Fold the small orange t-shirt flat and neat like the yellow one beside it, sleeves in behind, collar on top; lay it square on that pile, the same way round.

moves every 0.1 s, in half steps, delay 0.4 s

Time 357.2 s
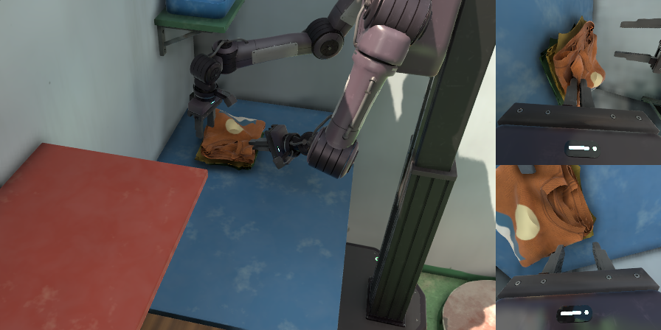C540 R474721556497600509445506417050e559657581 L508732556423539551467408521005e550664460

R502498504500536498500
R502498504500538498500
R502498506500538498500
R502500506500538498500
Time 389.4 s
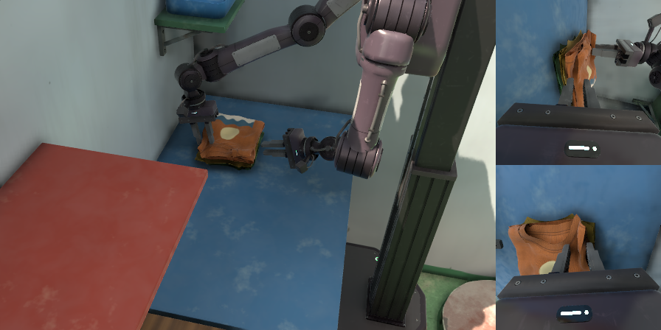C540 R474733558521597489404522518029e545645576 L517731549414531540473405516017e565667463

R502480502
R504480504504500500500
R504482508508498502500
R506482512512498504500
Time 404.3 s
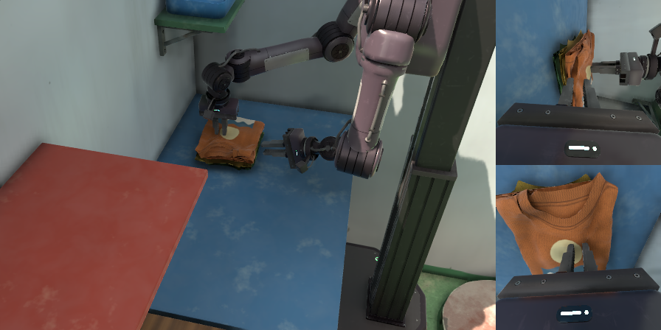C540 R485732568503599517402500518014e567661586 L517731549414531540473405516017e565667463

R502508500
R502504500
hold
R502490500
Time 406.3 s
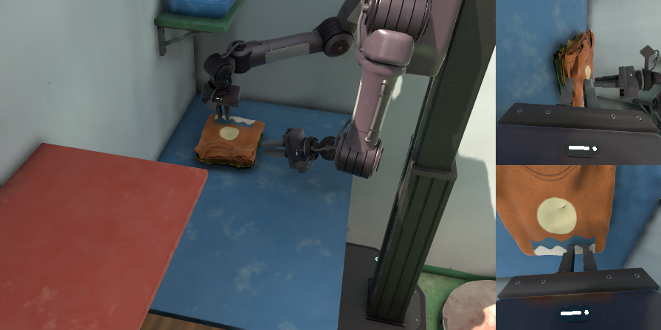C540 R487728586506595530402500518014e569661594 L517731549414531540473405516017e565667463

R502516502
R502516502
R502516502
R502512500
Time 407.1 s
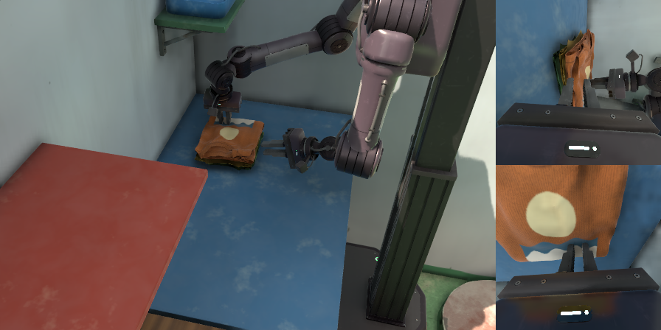C540 R488735588506595530402500518014e568660595 L517731549414531540473405516017e565667463

R504486498
R504478496
R504472494
R504468494
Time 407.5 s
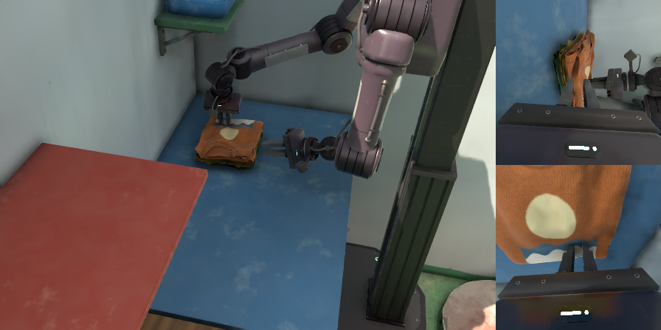C540 R487736588506595530402500518014e567660595 L517731549414531540473405516017e565667463

R506470492
R507472486
R509474480
R513474472
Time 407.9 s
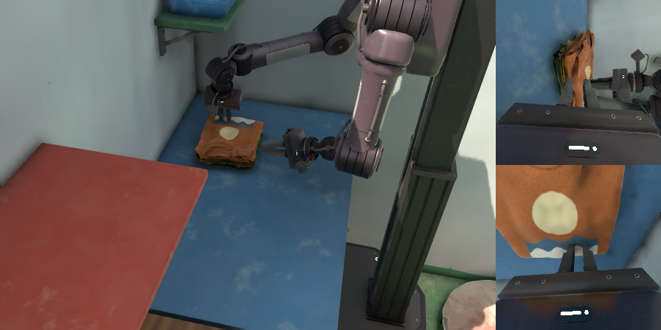C540 R488730587505595530402500518014e569661595 L517731549414531540473405516017e565667463

R517474465
R519474463
R517478467
R513484475
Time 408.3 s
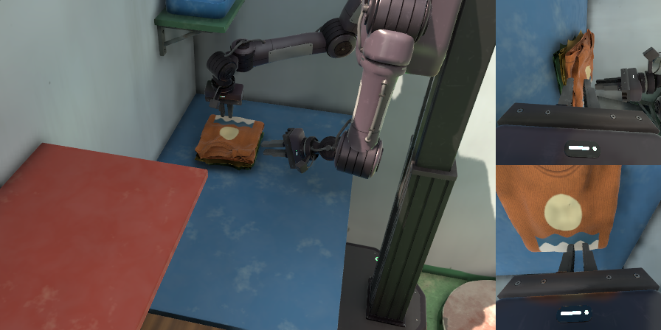C540 R490724583506595530402500518014e571662593 L517731549414531540473405516017e565667463

R509490484
R506494490
R502498496
hold
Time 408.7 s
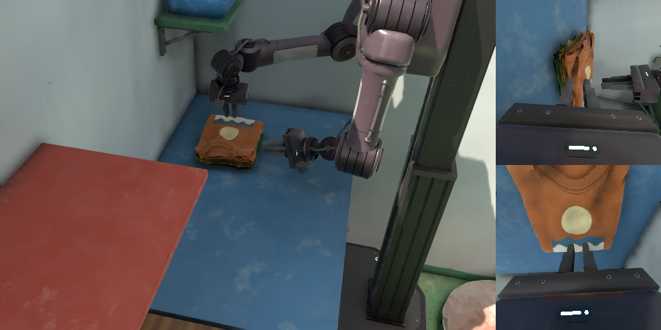C540 R493720576505595530402500518014e574664590 L517731549414531540473405516017e565667463

hold
R504496496498500502540 L504494488500504498540e501498476
R508496488498500502540 L507490472500508496540e500492448
R511494478496500504540 L510484452498512492540
R515490469492500506540 L510478438496516490540
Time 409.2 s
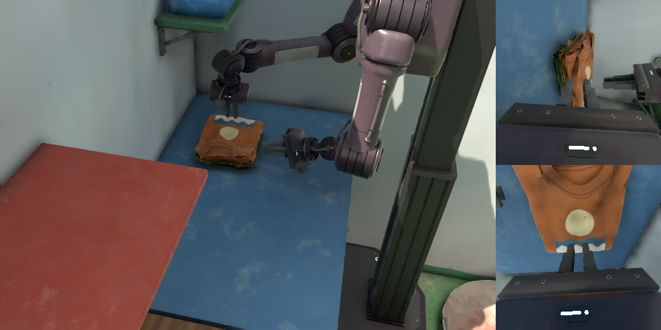C540 R493719575506595530402500518014e574664589 L517731549414531540473405516017e565667463

R519488463490500506540 L509474426496518488540
R521488459490500506534 L509474422495518486500
R522488455490500508500 L507474424496518488500
R522488455490500508500 L503476430496516490500e463432419
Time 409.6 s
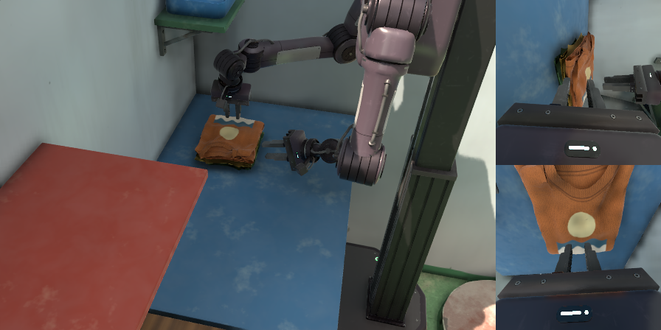C540 R495719572504596528402499518029e576664589 L519729543417535544471406519036e563665452

R523488459490500506500 L502478436496512492500
R523488459490498506500 L498480440496510492500
R523488459490498506500 L498480440494510494500
R525488459492500506500 L498478436494510494500
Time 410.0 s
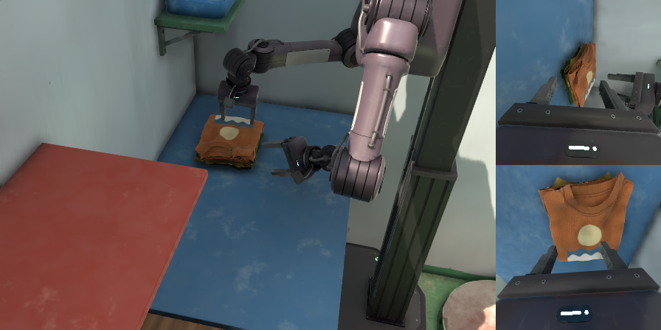C540 R499716562498598520402494518077e583667586 L520722524429545554464411528076e554649425

R524488455492500506500 L498478434494510494500
R526488453490498506500 L498478436494510494500
R528486451490498506500 L498480436494508494500
R530488451490500506500 L496480438494508494500
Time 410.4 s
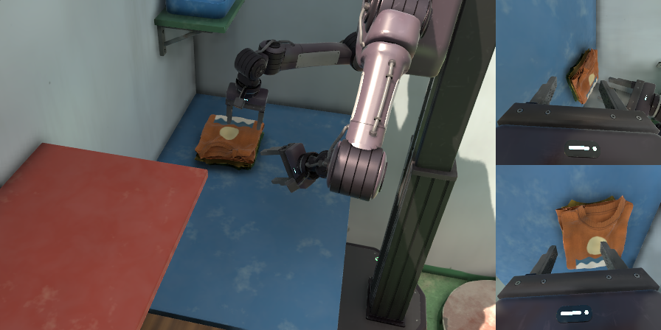C540 R504713552493599513402490518077e588668584 L520718510436551557462414534076e551634413

R528488451490498506500 L496480440494508494500
R528488453492498504500 L498482444494508496500
R526488455492500504500 L498484448496506496500
R525488459492500504500 L496484454496506496500
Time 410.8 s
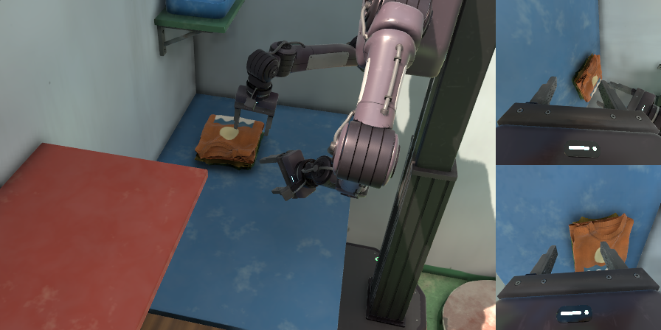C540 R509711543488599508403487518077e592668583 L519714497442557559460418540076e551621406

R521490465492498504500 L497486462496504496500
R517492471 L499490470498504498500
R513494481496500502500 L501494480498504498500
R510496488 L502494488
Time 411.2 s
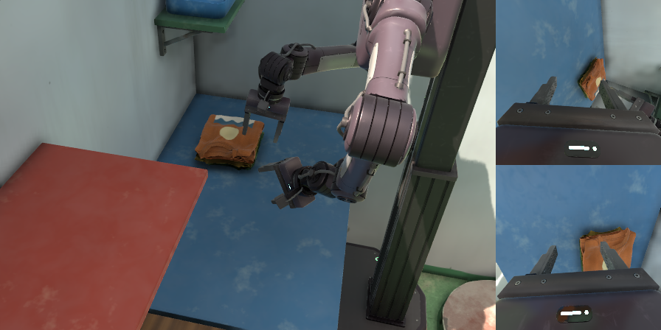C540 R515708531484599500403484519077e595668583 L518710483448562559459421546076e553603400

L502496496
R502498500
hold
hold
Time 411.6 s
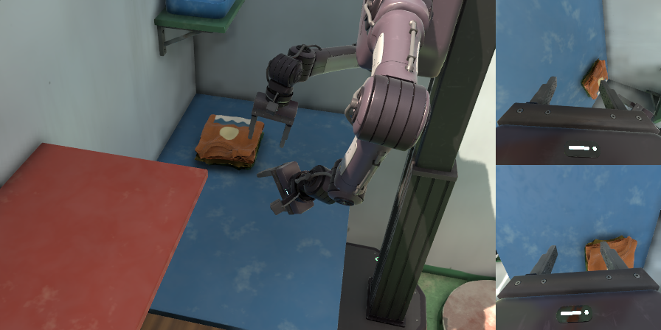C540 R518707525482598497403483518077e595668584 L517708477451564560459423549076e554598400

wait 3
L504498504
R504500502
hold
hold
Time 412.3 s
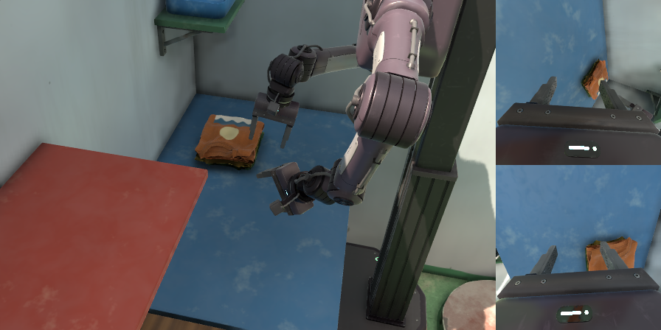C540 R518707524482598497403483519077e595668584 L517708476451564560459423549076e554597399

R502498502
hold
hold
hold
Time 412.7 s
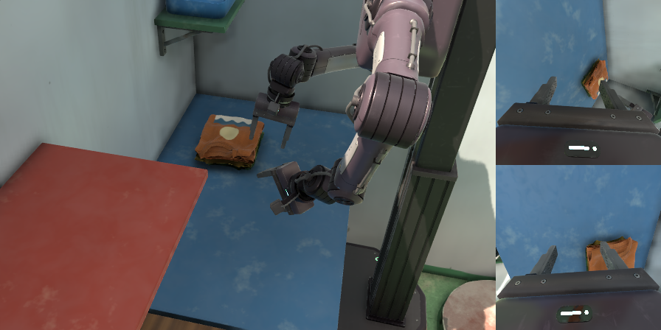C540 R518707524482598497403483519077e595668584 L517708477451564560459423549076e554597399

hold
hold
hold
hold
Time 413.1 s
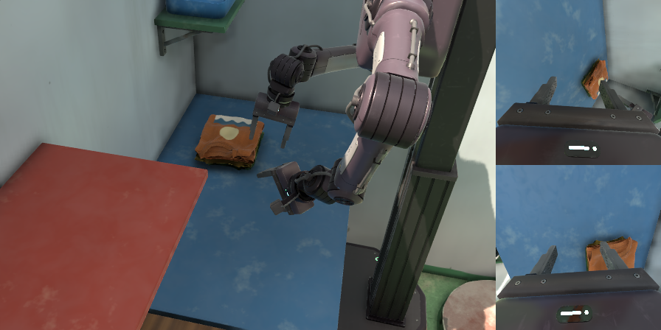C540 R518707525482598497403483519077e595668584 L517708477451564560459423549076e554597399

hold
hold
hold
hold
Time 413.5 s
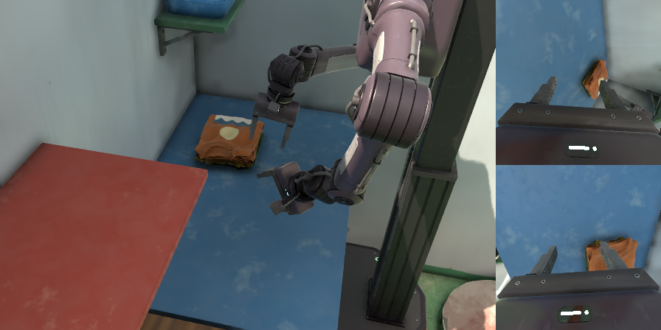C540 R518707525482598497403483519077e595668584 L517708477451564560459423549076e554597399

done
